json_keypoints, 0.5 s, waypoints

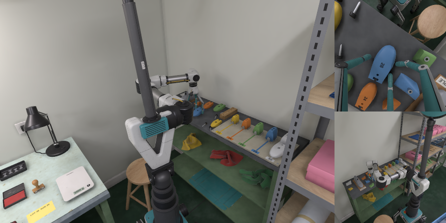R 398 -517 6, -6 -2 -100, 97 22 -7, 68, tips 0 -72 200, 21 12 199, -21 12 199. Base. Camera -764 304 813, 78 -39 -49, -49 -87 -9
{"arm": {"points": [406.0, -515.2, 126.2, 355.6, -526.8, 9.4, 440.7, -507.1, 3.6], "thumb": [0.0, -71.6, 199.8], "index": [21.4, 12.4, 199.2], "middle": [-20.9, 12.2, 199.3]}, "base": [0.0, 0.0, 0.000]}

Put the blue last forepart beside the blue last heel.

{"arm": {"points": [405.8, -515.1, 124.1, 367.4, -524.2, 6.5, 428.9, -510.0, 2.3], "thumb": [0.0, -56.6, 199.8], "index": [11.4, 6.4, 199.2], "middle": [-10.9, 6.2, 199.3]}, "base": [0.0, -0.1, 0.000]}
